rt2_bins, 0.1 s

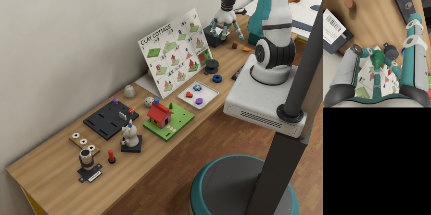R 365 -364 161, 1 -1 -100, 24 97 -1, 32, tips 0 -23 146, 99 -32 141, 15 20 146, -14 19 146, -95 -31 142. Base. Camera -31 1097 1083, 33 -64 -70, -89 -46 0

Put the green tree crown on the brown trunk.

0 131 149 135 128 128 99 226 128 128 128 128 128 128 128 128 128 128 128 128 129 129 129 128 128 128
